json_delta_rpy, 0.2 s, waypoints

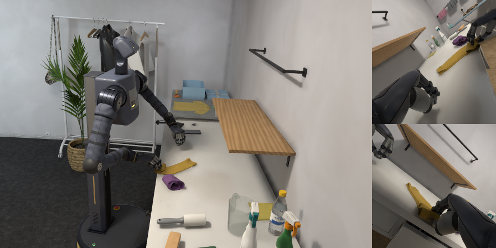R 284 -60 125, 62 11 -78, 76 14 63, 3, tips 16 43 122, 22 60 126, 3 61 125, -13 55 122, -27 55 109. L 350 240 156, 26 -29 -92, -63 68 -39, 0, tips 10 -42 121, 21 -48 125, 4 -51 126, -13 -51 122, -27 -53 109. Base. Camera 683 -1699 1042, -14 93 -35, 98 17 6

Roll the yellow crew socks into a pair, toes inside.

{"right": {"position": {"x": -0.4, "y": -1.0, "z": -0.5}, "rotation": {"roll": 0.0, "pitch": -0.7, "yaw": 0.2}, "grip": 0.00, "thumb": {"thumb_x": 4.4, "thumb_y": 32.2, "thumb_z": -18.6}, "index": {"index_x": -2.4, "index_y": -24.4, "index_z": -11.6}, "middle": {"middle_x": 1.5, "middle_y": -11.6, "middle_z": -5.1}, "ring": {"ring_x": 0.2, "ring_y": -1.3, "ring_z": -0.4}, "little": {"little_x": -0.7, "little_y": 0.6, "little_z": 0.0}}, "left": {"position": {"x": 0.8, "y": -0.4, "z": 0.5}, "rotation": {"roll": -0.4, "pitch": -0.4, "yaw": -0.2}, "grip": 0.01, "thumb": {"thumb_x": -0.6, "thumb_y": 0.5, "thumb_z": 0.0}, "index": {"index_x": -0.3, "index_y": 1.0, "index_z": -0.6}, "middle": {"middle_x": 0.4, "middle_y": 1.4, "middle_z": -0.4}, "ring": {"ring_x": 0.0, "ring_y": -0.1, "ring_z": 0.0}}}
